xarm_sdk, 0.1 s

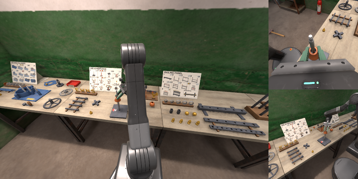R 480 232 205, -41 62 -66, 83 55 0, 29. Base. Head 7 38. Camera -82 12 736, 79 10 -61, 12 -99 0
arm.set_servo_cartesian([479.9, 232.2, 204.8, 179.8, -48.3, 123.6])
arm.set_gripper_position(221)
base.move(0.0, 0.0, 0.0)
head.move(7.1, 37.5)

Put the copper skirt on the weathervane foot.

arm.set_servo_cartesian([480.1, 231.5, 180.9, 179.7, -48.2, 123.6])
arm.set_gripper_position(105)
head.move(7.0, 37.6)
